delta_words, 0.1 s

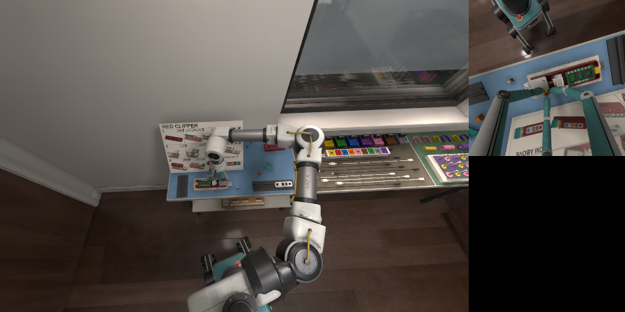R -79 946 404, -1 100 -1, -73 0 68, 16, tips 0 -15 200, 13 8 200, -12 7 199. Base. Head -22 60. Camera 1009, 0 87 49, 100 0 0

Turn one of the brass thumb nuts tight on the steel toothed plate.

R down 4 ccw 22 close 10t500506500i495497500m504498501 B500500500
